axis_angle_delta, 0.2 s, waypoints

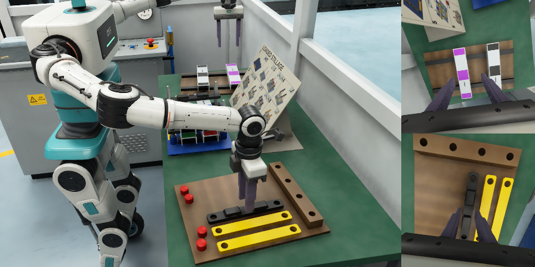R 569 -409 876, 0 0 -100, 27 -96 0, 37. L 561 460 1037, 0 0 -100, -100 -5 0, 72. Base. Camera 483 -1081 1539, -4 84 -55, 100 2 -4

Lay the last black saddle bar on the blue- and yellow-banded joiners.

right position: 0.0 0.0 -2.1; rotation: -0.31 -0.92 -0.25 0.1
base: 0.0 0.0 0.0
